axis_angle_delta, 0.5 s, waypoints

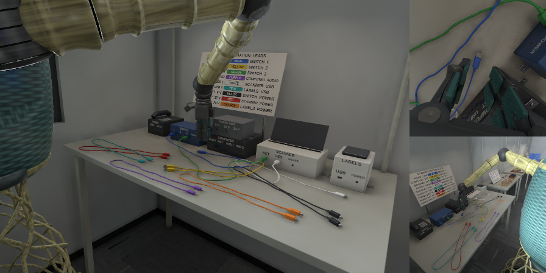R 798 -59 872, 12 5 -99, 91 40 13, 36. Base. Camera -68 -806 1188, 73 62 -27, 66 -75 4

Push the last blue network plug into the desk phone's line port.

position: -1.2 3.3 -3.5; rotation: 0.48 -0.86 0.16 2.9; gripper: 2.2
base: 0.0 0.0 0.0
